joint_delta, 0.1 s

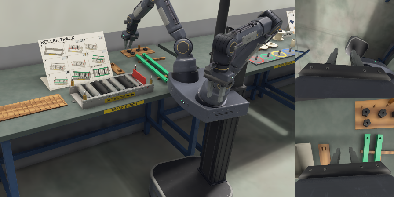R joints 31 22 -44 97 10 30 3, 238 -661 129, 6 -29 -95, -98 -19 0, 28. L joints -16 -15 -38 99 -27 85 -1, 267 447 332, 0 -1 -100, 34 -94 0, 43. Torso joints 581. Base. Camera 1013 1426 981, -36 -79 -49, -92 38 6

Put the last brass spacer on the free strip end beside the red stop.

R629525563443560510402500 L500500501500499500501500 B500500500
